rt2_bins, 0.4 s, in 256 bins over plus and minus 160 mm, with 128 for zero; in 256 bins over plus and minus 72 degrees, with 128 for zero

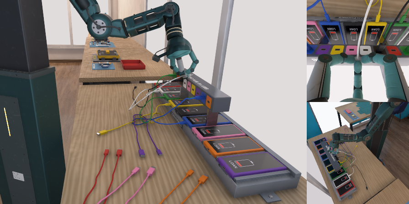R 192 -514 185, 21 -36 -91, 98 6 21, 6, tips 0 -16 137, 14 8 137, 1 -1 129. Base. Camera -693 -624 412, 90 25 -36, 28 -96 4

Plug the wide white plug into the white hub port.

0 116 145 121 123 124 127 255 128 134 124 121 123 121 135 124 124 128 128 128
